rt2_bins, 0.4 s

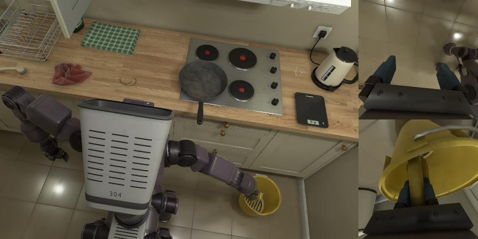R 325 -772 280, 0 -40 -91, 98 -19 9, 26. L 276 530 557, 0 0 -100, 0 -100 0, 94. Camera -258 -222 2134, 51 3 -86, 14 -99 6

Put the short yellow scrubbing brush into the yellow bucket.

0 129 127 118 127 128 128 254 128 128 128 128 128 128 0
